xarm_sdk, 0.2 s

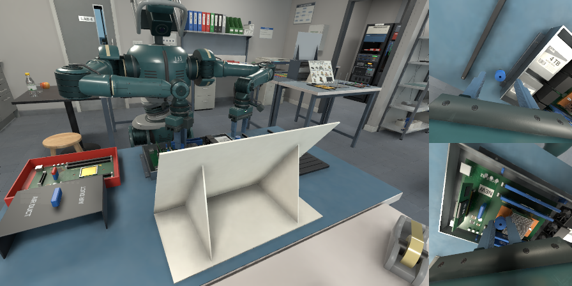R 396 -18 64, 0 0 -100, -60 80 0, 24. L 355 265 57, -1 0 -100, 34 -94 0, 63. Base. Camera 1068 -214 419, -80 40 -44, 43 90 5
right.set_servo_cartesian([396.0, -18.2, 64.2, -179.9, 0.1, -143.4])
right.set_gripper_position(184)
left.set_servo_cartesian([354.6, 265.2, 57.2, -179.9, 0.8, 19.9])
left.set_gripper_position(483)
base.move(0.0, 0.0, 0.0)

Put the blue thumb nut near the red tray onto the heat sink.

right.set_servo_cartesian([395.7, -18.3, 61.7, -180.0, 0.1, -148.9])
right.set_gripper_position(138)
left.set_servo_cartesian([354.7, 265.2, 56.5, -179.9, 0.9, 19.9])
base.move(-0.1, 0.2, 0.0)
